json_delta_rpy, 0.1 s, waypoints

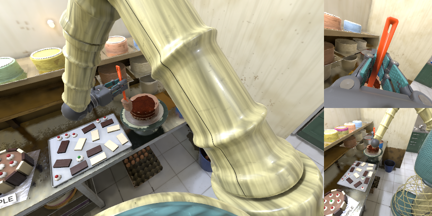R 729 -30 1263, 57 -82 -3, -82 -57 0, 18. Base. Camera 129 -27 1642, 69 -24 -69, -32 -95 0

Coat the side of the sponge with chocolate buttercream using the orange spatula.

{"arm": {"position": {"x": -0.4, "y": -0.1, "z": -0.5}, "rotation": {"roll": 0.0, "pitch": 0.2, "yaw": 0.2}, "grip": 0.00}, "base": {"forward": 0.1, "left": 0.0, "turn_left": 0.1}}
